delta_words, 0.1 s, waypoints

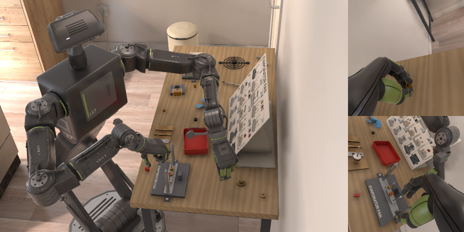R -148 1183 1123, 0 100 0, 87 0 49, 38, tips 15 20 125, 24 73 125, 6 73 126, -10 40 66, -21 39 60. L 93 1273 1120, 0 100 0, -34 0 94, 3, tips 15 -39 124, 23 -58 125, 6 -55 125, -10 -41 57, -22 -41 52. Base. Camera 2193, -4 65 76, 100 7 0

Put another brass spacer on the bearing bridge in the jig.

R near 1 tipaway 0 open 1t500500500i500500500m500500500r500500500l500500500 L left 29 up 19 near 36 tipaway 0 close 3t500492497i499504498m500503499r499499499l500499500 B500500500
